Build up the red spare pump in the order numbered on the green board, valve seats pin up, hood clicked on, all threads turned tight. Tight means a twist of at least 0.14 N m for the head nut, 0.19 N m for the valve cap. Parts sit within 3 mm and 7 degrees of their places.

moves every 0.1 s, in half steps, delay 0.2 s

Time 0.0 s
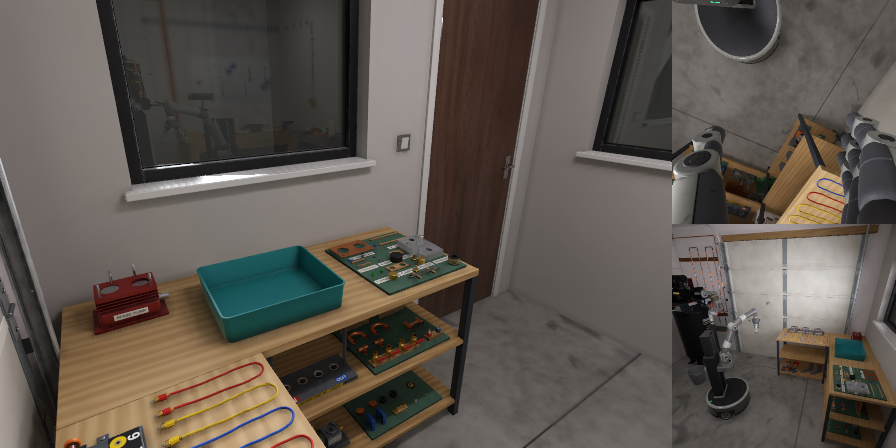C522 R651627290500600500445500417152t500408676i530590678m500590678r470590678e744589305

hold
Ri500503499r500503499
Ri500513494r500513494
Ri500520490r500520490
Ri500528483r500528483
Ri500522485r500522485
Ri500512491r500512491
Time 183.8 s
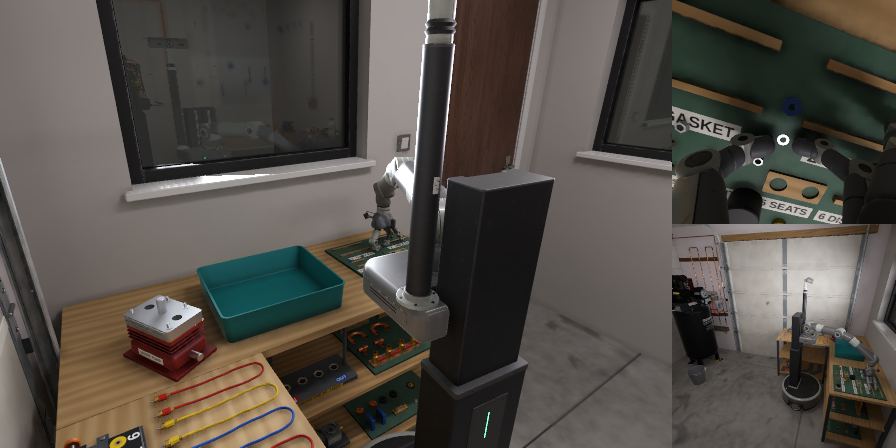C522 R553690654500600500566500575019t500477658i530624657m500520660r470625657e559580564

hold
Rt500504501m500497501
Rm500496501
Rt500505500m500495500
Rt500504500m500495500
Rt500504500m500495500
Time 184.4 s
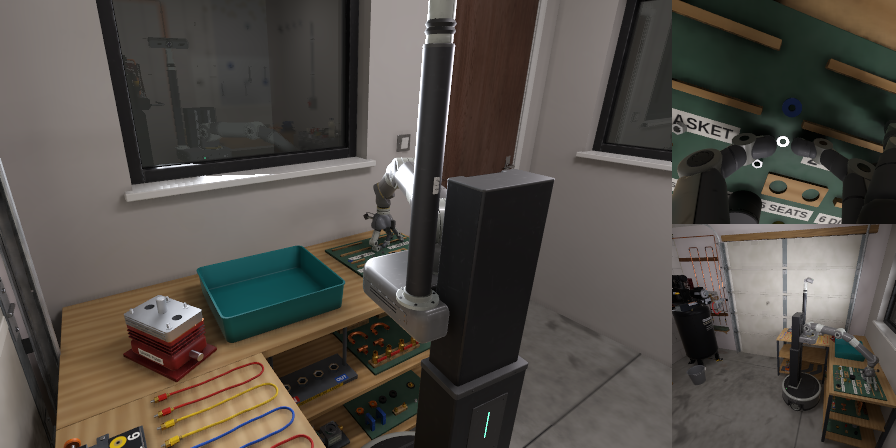C522 R553691654500600500566500575015t500480658i530624657m500518660r470625657e560581564

Rm500495500
Rt500499499m500499499
Rt500501498i500495504m500496497r500495504
Ri500493506m500496497r500493506
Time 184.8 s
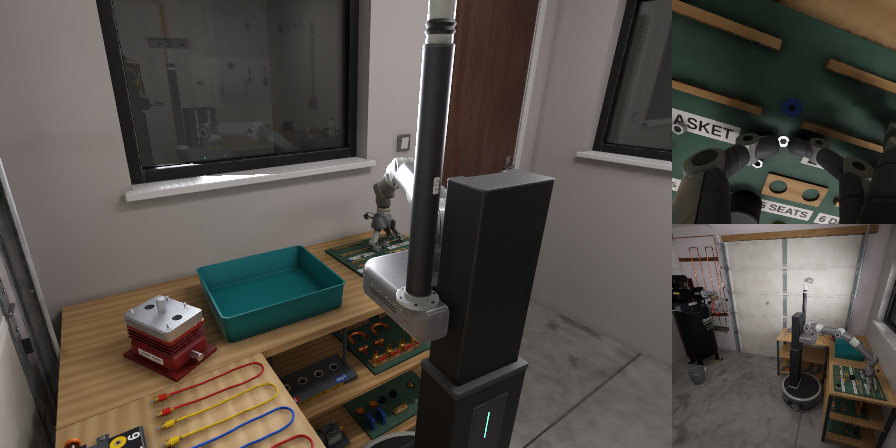C522 R553691654500600500566500575008t500483658i530624657m500514661r470625657e560581564

Rt500503499i500492506m500495498r500493506
Ri500492506r500492506
Ri500492506r500492506
Ri500492506r500492506
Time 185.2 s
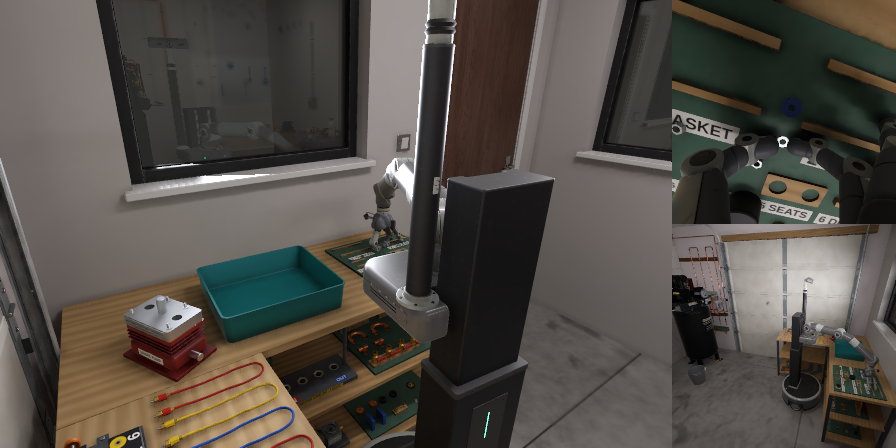C522 R553691654500600500566500575008t500482657i530620661m500514659r470620661e559581564

Ri500492505r500492506
R499498496i500492505r500492506
R498494494i500492505r500492505
R499488496i500493504r500492505
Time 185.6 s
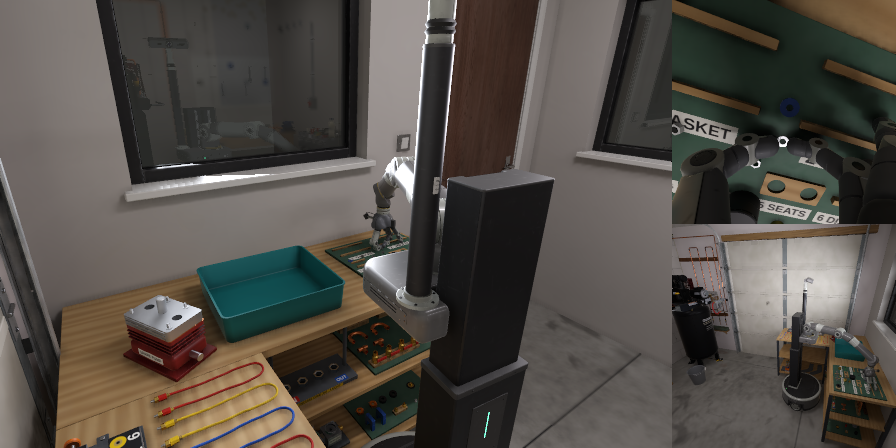C522 R554690655501600501566498575008t500482658i530615664m500513660r470616664e559580564

R499478499i500494504
R499456499i500495503r500493504
R500432500i500496503r500494503
R501416499i500495503
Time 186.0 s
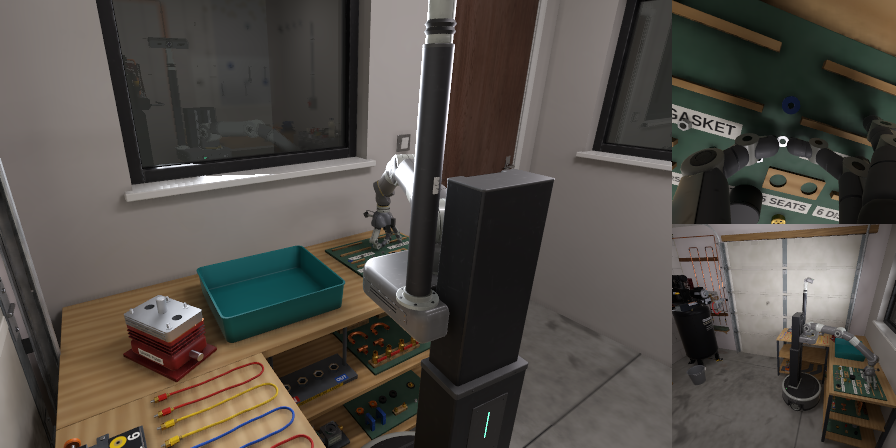C522 R553687654500600500566500575008t500482658i530607670m500513660r470607670e559578564

R499412499r500497502
R500418500
R500428500
R501446499
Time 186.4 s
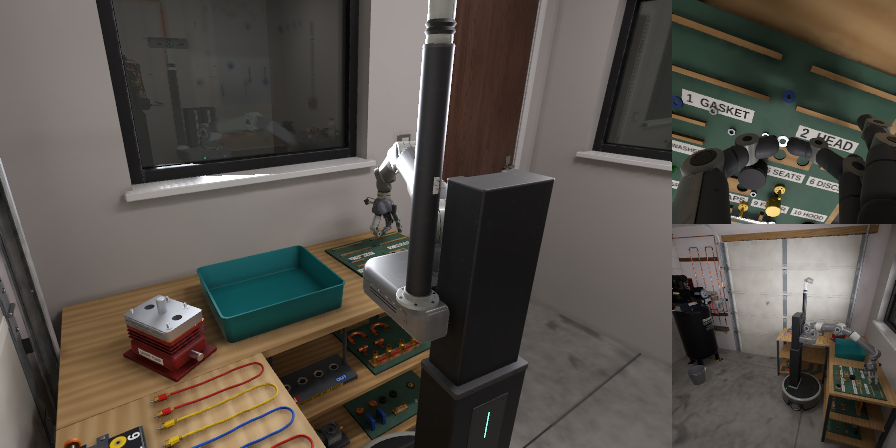C522 R553670654500600500566500575008t500482658i530601673m500513660r470601673e559566562

R500460500e506484495
R500480500
R501494499
hold
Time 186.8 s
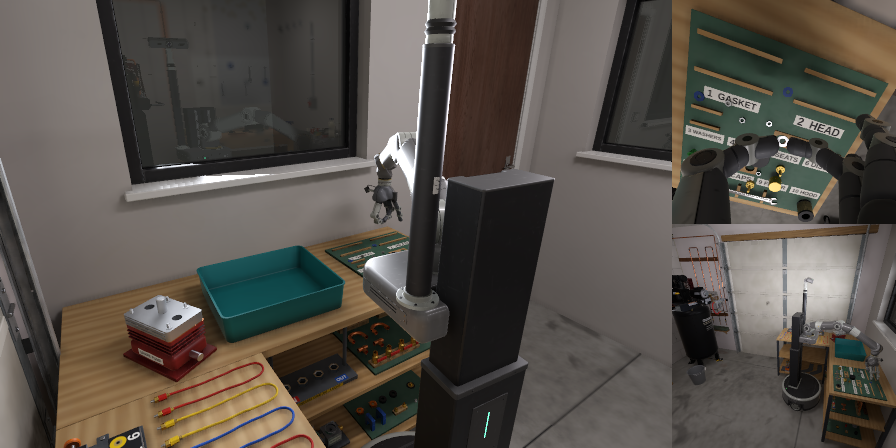C522 R553657654500600500566500575008t500482658i530601673m500513660r470600674e560559560

hold
hold
B498500508
B493500522
R496500498 B489500538
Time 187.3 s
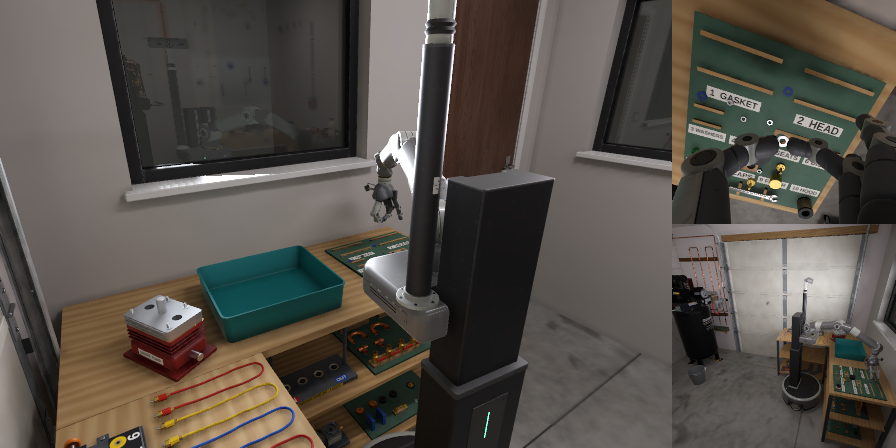C522 R553656654500600500566500575008t500482658i530601673m500513660r470600674e560559560

R495498497 B485499551
R494498500 B483499561
B481499567
B480499569
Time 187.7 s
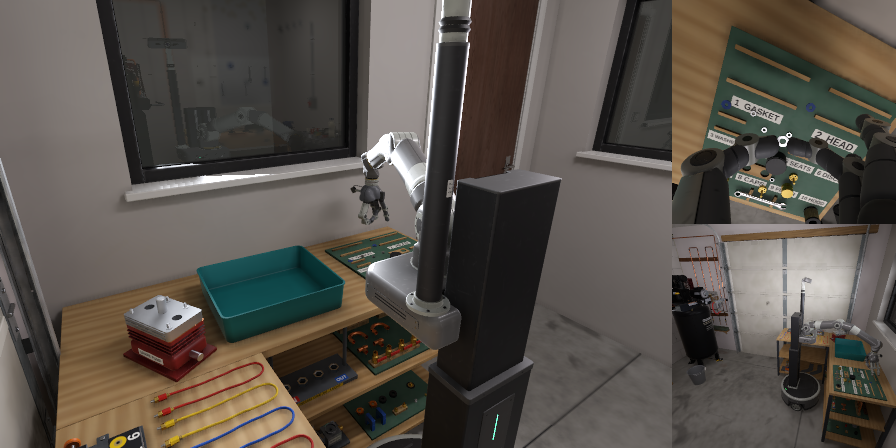C522 R534657647500600500558500581008t500482658i530601673m500513660r470600674e551559554

B481499568
R500500500 B482499562
B485499553
R503500500 B488499541
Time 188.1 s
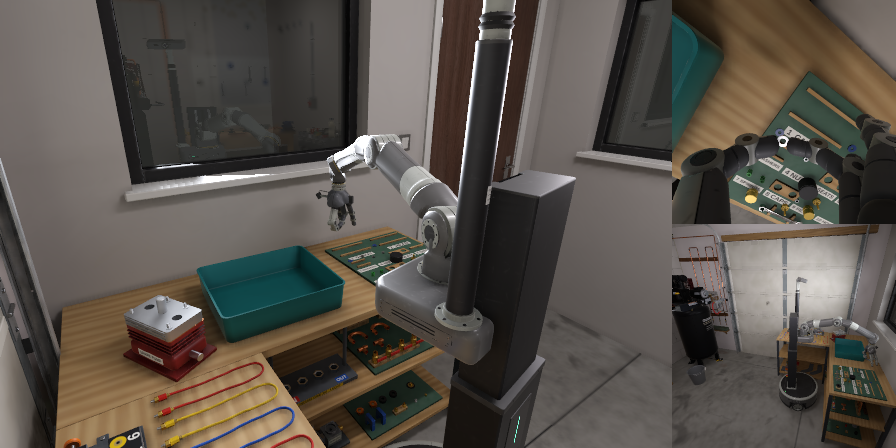C522 R499656627500600500540500592008t500482658i530601673m500513660r470600674e535559540

B492500527
R503502503 B497500511
R504502504 B504500509
R503502503 B511500520
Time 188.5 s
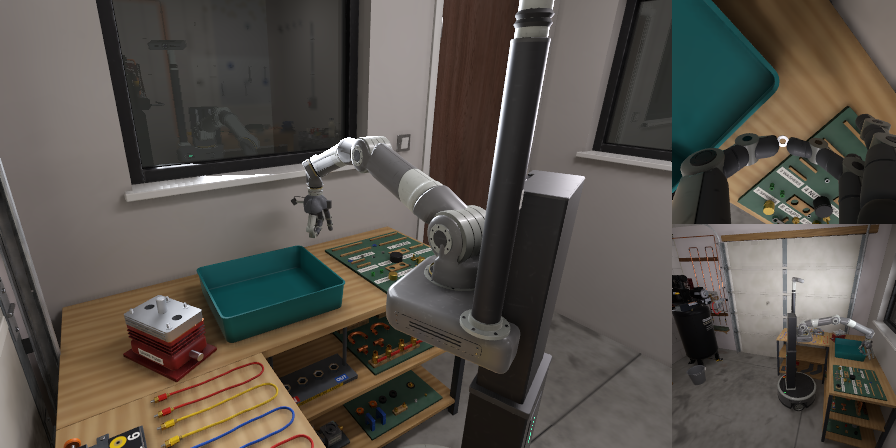C522 R479656611500600500527500596008t500482658i530601673m500513660r470600674e527559529

R496500498 B519500537
R493500495 B526501551
B532501561
R496502498 B534502565
